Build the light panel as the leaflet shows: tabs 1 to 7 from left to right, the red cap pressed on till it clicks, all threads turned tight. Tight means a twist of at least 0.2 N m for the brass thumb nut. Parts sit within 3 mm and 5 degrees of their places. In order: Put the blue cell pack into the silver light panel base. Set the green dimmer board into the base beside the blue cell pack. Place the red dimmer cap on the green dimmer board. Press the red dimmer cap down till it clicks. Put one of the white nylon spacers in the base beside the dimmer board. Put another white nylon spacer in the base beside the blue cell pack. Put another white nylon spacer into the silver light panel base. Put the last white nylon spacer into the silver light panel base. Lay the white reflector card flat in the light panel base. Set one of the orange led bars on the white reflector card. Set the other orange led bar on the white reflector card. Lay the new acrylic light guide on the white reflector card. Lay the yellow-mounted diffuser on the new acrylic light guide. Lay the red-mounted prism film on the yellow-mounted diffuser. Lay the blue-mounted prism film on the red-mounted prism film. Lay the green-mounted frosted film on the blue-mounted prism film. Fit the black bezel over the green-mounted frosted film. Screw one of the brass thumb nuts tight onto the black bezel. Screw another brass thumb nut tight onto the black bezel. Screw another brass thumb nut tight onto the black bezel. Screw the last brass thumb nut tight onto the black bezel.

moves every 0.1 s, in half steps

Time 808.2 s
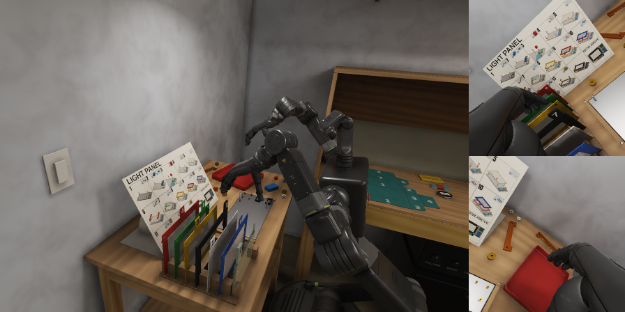C522 R534604540500600500411500546096t515488623i521606624m504606625r487607622l472604602e600573593 L513606433500600500589500454096t515512623i521394624m504394625r487393622l472396602e568608374

R501498502 L501498502
R501494517
R503486540
R504476568
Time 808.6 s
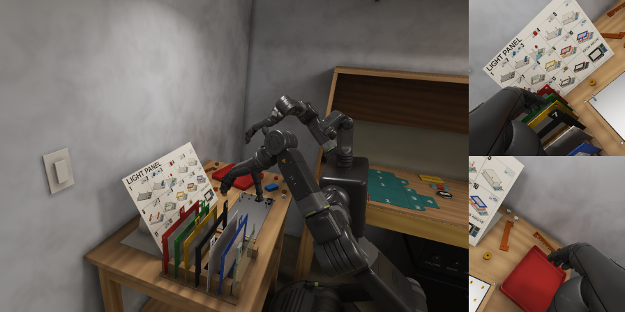C522 R534603543500600500411500546096t515488623i521606624m504606625r487607622l472604602e601574595 L513606433500600500589500454096t515512623i521394624m504394625r487393622l472396602e568608374

R503470586 L503496503
R502468596
R503468601
R503466602
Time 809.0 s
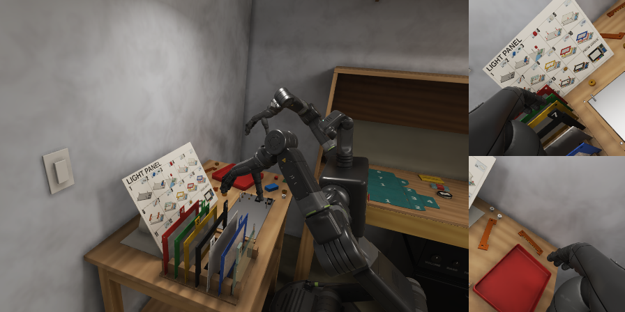C522 R534596563500600500411500545096t515488623i521606624m504606625r487607622l472604602e607577603 L513606434500600500589500454096t515512623i521394624m504394625r487393622l472396602e568608374

R505464603
R503466601
R504468597
R503488578
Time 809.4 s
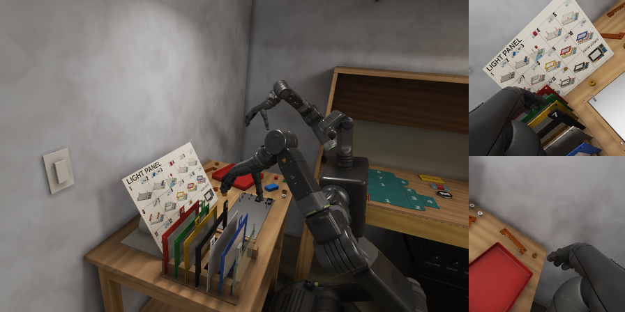C522 R535590582500600500411500546096t515488623i521606624m504606625r487607622l472604602e613580609 L513606434500600500589500454096t515512623i521394624m504394625r487393622l472396602e568608374

R503514555
R502526530e516514517
hold
hold
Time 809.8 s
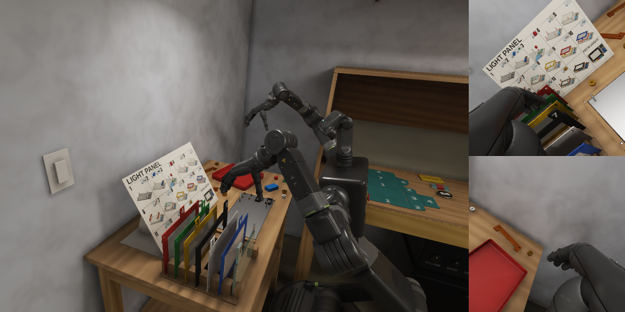C522 R535594587500600500411500545096t515488623i521606624m504606625r487607622l472604602e616582613 L513606434500600500589500454096t515512623i521394624m504394625r487393622l472396602e568609374

hold
hold
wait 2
R503498503
R505498504
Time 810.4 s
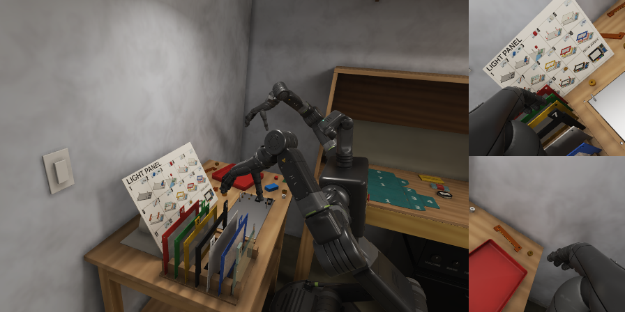C522 R535594587500600500411500545096t515488623i521606624m504606625r487607622l472604602e616582612 L513606433500600500589500454096t515512623i521394624m504394625r487393622l472396602e568608374

hold
hold
hold
R502496501 L502496501
R504488501e498496499 L504488501e502492499
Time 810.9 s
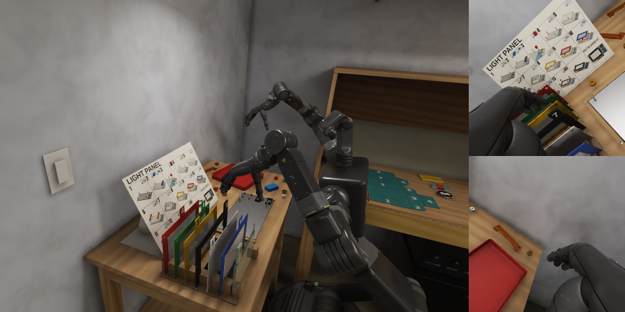C522 R535593587500600500411500546096t515488623i521606624m504606625r487607622l472604602e617582613 L513606433500600500589500454096t515512623i521394624m504394625r487393622l472396602e568608374

R506476500499500502500e498490499 L506476500e505480497
R506462500e499478498 L506464500499500502500e507464496
R506452500e500466494 L506454500e510450494
R504444499502500501500e499456489 L504444501e514436494
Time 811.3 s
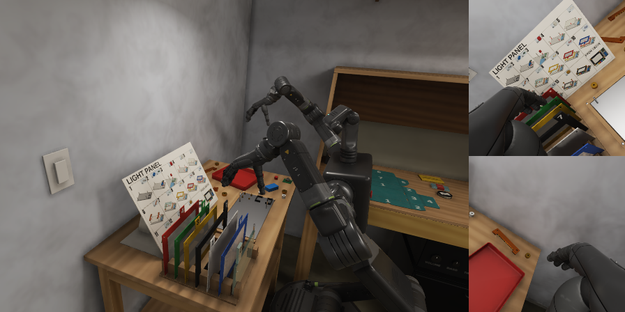C522 R536587587499600500411499546096t515488623i521606624m504606625r487607622l472604602e616578612 L514600433499600500589501454096t515512623i521394624m504394625r487393622l472396602e570602373

R504440501e501452488 L504438501e518428497
R503446503e501454488 L501444502e516434496
R501452502e503458490 L501450502e511444497
R499458502e504460493 L501456502e509450496
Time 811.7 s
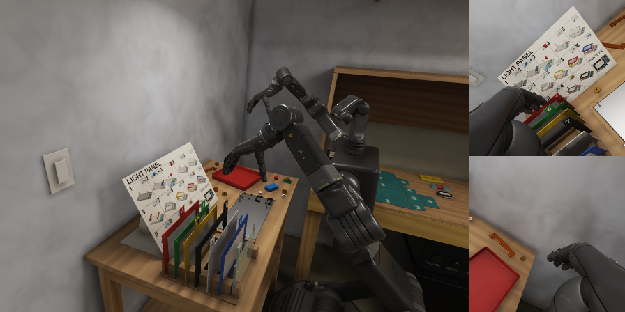C522 R536576587499600501411499546096t515488623i521606624m504606625r487607622l472604602e617569609 L514589433500600500589500454096t515512623i521394624m504394625r487393622l472396602e572589372

R499460502e504460493 L501458502e509452496
R501460502e504462495 L501460502e509452496
R501458504e504460495 L499454502e509448496
R501454504e504456495 L499450504e509444496
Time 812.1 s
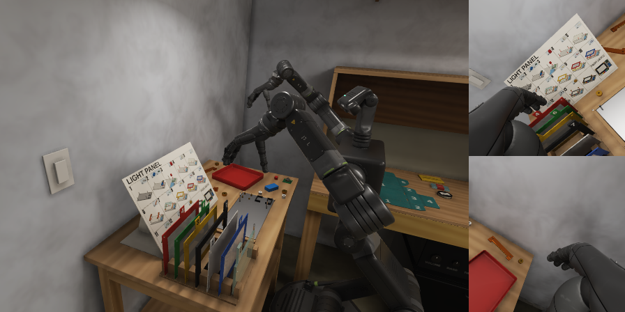C522 R536567587499600501411499546096t515488623i521606624m504606625r487607622l472604602e617561608 L514580433499600500589501454096t515512623i521394624m504394625r487393622l472396602e574579372

R501454504e502454494 L501452504e507444498
R499454502e502454494 L501454504e507446498
R499454502e500454494 L499452502e507446498
R499454502498500499500e502454494 L499450502e507444498
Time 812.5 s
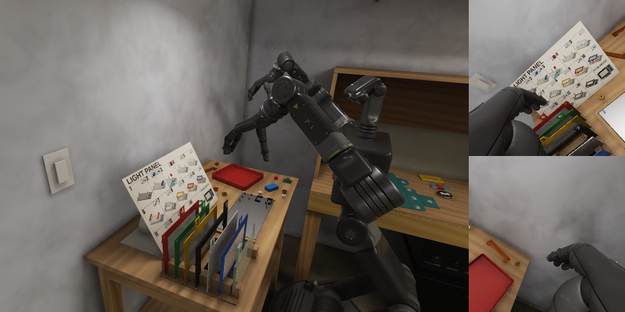C522 R536558587499600501411499546096t515488623i521606624m504606625r487607622l472604602e617552607 L514571433499600500589500454096t515512623i521394624m504394625r487393622l472396602e576567371

R499454504e501456496 L499452502e504446499
R501454504e499456496 L501452504e502448499
R501454504e499456496 L499452504e502448501
R499460504e499460498 L499458504e500454500
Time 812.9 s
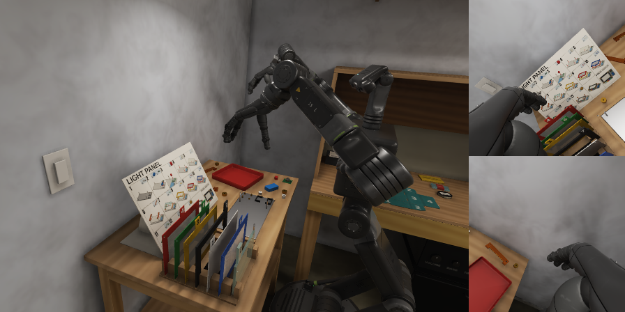C522 R535549587500600500411500546096t515488623i521606624m504606625r487607622l472604602e618544606 L513562433499600500589500454096t515512623i521394624m504394625r487393622l472396602e577557371

R499470504e499466502 L499468502e497466497
R499482502e499478504 L501482502501500498500e495482496
hold
hold
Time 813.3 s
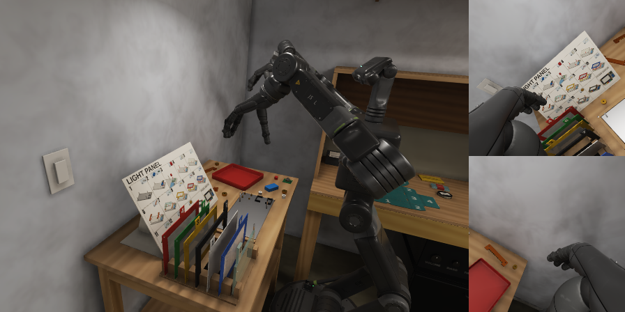C522 R535546587500600500411500546096t515488623i521606624m504606625r487607622l472604602e617539606 L513559433500600500589500454096t515512623i521394624m504394625r487393622l472396602e576552371

R503498503500500500500 L501496502
hold
hold
hold
L501500502
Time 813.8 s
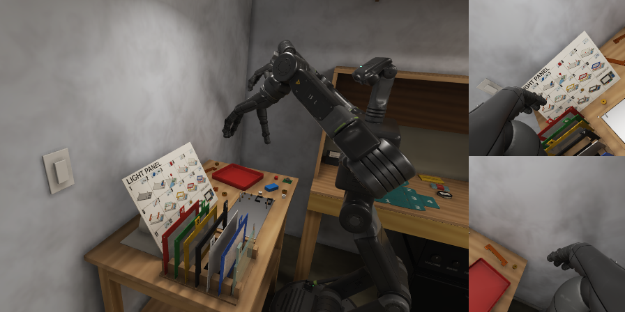C522 R535546587500600500411500546096t515488623i521606624m504606625r487607622l472604602e618539606 L513559433500600500589500454096t515512623i521394624m504394625r487393622l472396602e576552371

L498506501502498499500
L493518502505498497500
L486530504508496494500
R501498502 L481542509510496493500
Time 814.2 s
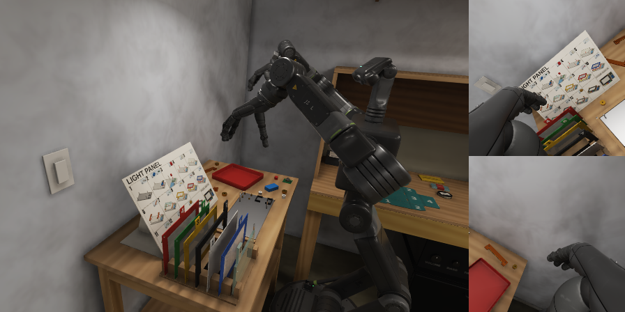C522 R535546587500600500411500546096t515488623i521606624m504606625r487607622l472604602e617539606 L512563434502600503590499456096t515512623i521394624m504394625r487393622l472396602e574556370

L475554516511494491500
L472566525514496487500
L471576538514496485500e458568509
L473582553514498485500
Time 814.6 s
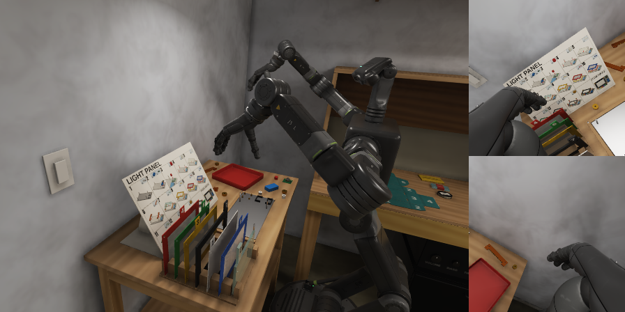C522 R535546587500600500411500546096t515488623i521606624m504606625r487607622l472604602e617539606 L507573437509599511591496458096t515512623i521394624m504394625r487393622l472396602e567567371

L476586572514500485500e440580529
L479588592513504483500e430582543
L487586615513508485500e423580560
L496582634510512488500e425570566
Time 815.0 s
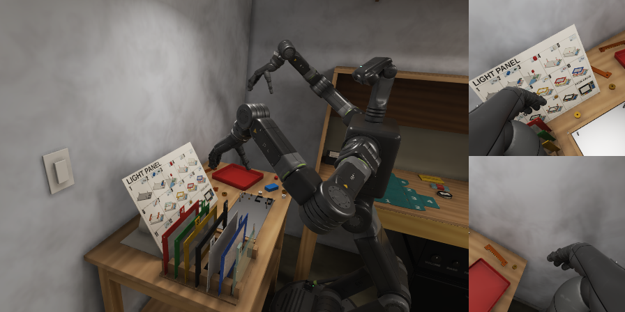C522 R535546587500600500411500546096t515488623i521606624m504606625r487607622l472604602e618539606 L502592455522595521589490456096t515512623i521394624m504394625r487393622l472396602e554583379

L512576653507514490500e424564579
L525566665504518493500e422554593
L541554673501522496500e422542607
L557544676500524500500e429530615
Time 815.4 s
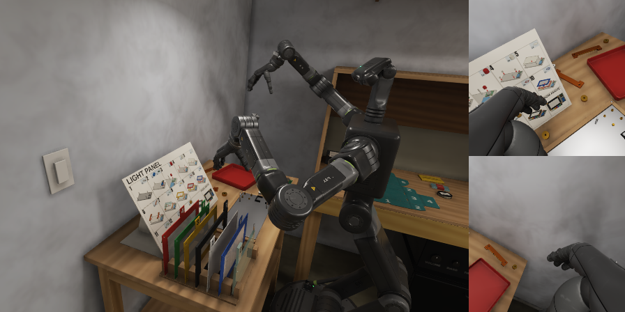C522 R535546587500600500411500546096t515488623i521606624m504606625r487607622l472604602e617539606 L506606486530593521582486445096t515512623i521394624m504394625r487393622l472396602e539594397

L573536672496524505500e435516623
L587528665495526509500e442502625
L596522653494528513500e451490625
L600518640496528515500e461482624
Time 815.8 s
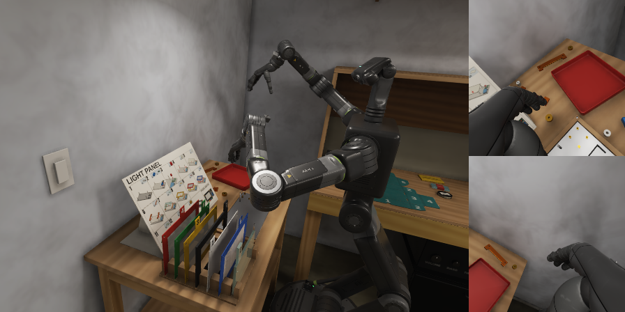C522 R535546587500600500411500546096t515488623i521606624m504606625r487607622l472604602e617539606 L519612514529595514574487434096t515512623i521394624m504394625r487393622l472396602e528595422

L604518625495528519500e470474622
L602516605496526522500e481468615
L598516587496524522500e488466603
L588514570496522522500e497466595
